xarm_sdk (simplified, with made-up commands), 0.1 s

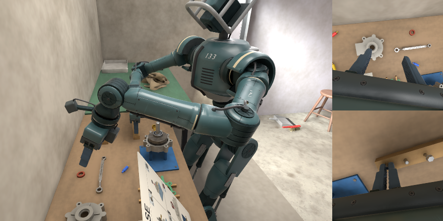R 396 -110 38, -1 0 -100, -30 -96 0, 6. L 614 254 221, 35 -22 -91, -53 -85 0, 68. Base. Camera 606 782 598, -34 -83 -44, -93 37 2
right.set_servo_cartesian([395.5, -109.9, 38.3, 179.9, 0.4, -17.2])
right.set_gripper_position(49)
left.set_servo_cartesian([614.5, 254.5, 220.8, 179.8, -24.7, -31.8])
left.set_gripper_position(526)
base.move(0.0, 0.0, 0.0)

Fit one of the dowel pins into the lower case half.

right.set_servo_cartesian([395.5, -109.9, 44.3, 179.9, 0.3, -17.2])
right.set_gripper_position(1)
left.set_servo_cartesian([614.3, 254.2, 220.8, 179.8, -24.7, -31.8])
base.move(0.1, 0.1, 0.0)
